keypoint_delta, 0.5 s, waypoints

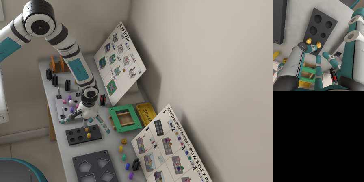R -48 1262 950, 0 100 0, 15 0 99, 24, tips 0 -20 147, 111 -36 131, 12 16 146, -11 16 147, -112 -36 129. Base. Camera 1335, 11 72 68, 99 -15 0

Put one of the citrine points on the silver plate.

R499541500500500496501500504t500500499i502500498m500500500r500500499l500500500 B500500500
